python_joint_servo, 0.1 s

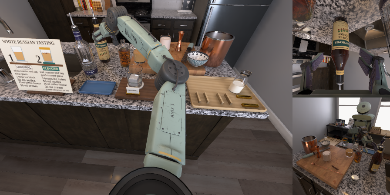R joints 13 101 -72 60 88 -54 3, 967 330 182, 58 60 -55, -72 69 0, 98. Torso joints 608. Base. Head 5 45. Camera 238 8 427, 71 6 -71, 9 -100 0
arm.servo_j([0.229, 1.755, -1.253, 1.046, 1.535, -0.951, 0.047])
arm.gripper.move(0.098)
torso.move(0.608)
base.move(0.000, 0.000, 0.000)
head.move(0.088, 0.784)

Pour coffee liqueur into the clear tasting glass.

arm.servo_j([0.183, 1.754, -1.262, 0.976, 1.532, -0.935, 0.020])
